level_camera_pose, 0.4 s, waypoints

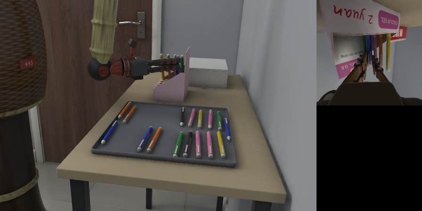R 61 229 1097, 89 1 46, -46 -1 89, 14. Base. Camera 347, 1 34 94, 100 -2 0
R515557524589501546454499589014 B500500500

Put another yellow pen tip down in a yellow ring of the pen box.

R509557517586511549450504586014
